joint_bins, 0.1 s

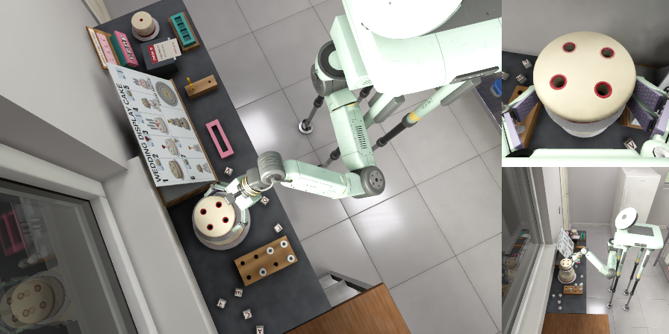R joints -96 80 59 119 113 85 -36, 680 339 214, 68 25 -69, 35 -94 0, 119. Torso joints 618. Base. Camera 610 451 1287, -5 -21 -98, -97 25 0

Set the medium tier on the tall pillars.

128 128 128 128 128 128 128 255 128 128 128 128
